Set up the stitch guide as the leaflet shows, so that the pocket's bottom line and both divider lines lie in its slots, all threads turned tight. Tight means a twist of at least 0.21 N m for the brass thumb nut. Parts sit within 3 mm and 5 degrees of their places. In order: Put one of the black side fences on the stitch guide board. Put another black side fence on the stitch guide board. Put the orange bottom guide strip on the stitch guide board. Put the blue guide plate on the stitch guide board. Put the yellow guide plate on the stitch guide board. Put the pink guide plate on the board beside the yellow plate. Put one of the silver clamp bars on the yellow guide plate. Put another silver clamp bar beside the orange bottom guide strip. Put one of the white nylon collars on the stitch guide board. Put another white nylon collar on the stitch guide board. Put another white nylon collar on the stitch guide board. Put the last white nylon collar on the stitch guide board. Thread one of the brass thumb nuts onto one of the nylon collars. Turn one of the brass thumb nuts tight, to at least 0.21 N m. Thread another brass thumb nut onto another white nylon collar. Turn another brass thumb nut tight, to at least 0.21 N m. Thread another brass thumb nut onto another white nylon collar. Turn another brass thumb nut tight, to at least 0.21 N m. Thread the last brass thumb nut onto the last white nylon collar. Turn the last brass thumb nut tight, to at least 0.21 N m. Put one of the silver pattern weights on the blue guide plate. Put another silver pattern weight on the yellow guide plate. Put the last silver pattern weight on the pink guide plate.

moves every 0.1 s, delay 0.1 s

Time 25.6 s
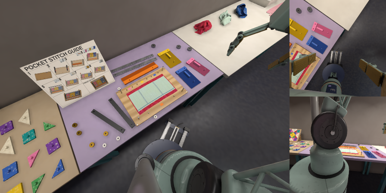C563 R629598349500600500587500450176e581443268 E530563

hold
B498500503
B494500513
B488500526
B482500539
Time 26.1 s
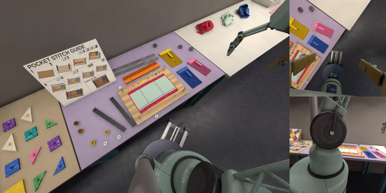C563 R629598350500600500587500450176e582443268 E530563

B476501550
B471502560
B467503568
B464506574
